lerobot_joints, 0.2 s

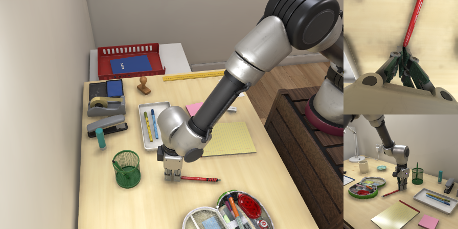R joints -14 48 100 1 32 29, 836 -3 19, 0 1 -100, 26 96 1, 5. Camera 954 491 833, -15 -68 -72, -98 18 3
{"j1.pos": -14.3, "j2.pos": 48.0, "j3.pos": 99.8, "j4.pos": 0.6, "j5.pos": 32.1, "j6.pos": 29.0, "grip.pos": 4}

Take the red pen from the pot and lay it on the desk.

{"j1.pos": -14.3, "j2.pos": 48.0, "j3.pos": 99.8, "j4.pos": 0.6, "j5.pos": 32.1, "j6.pos": 29.0, "grip.pos": 26}
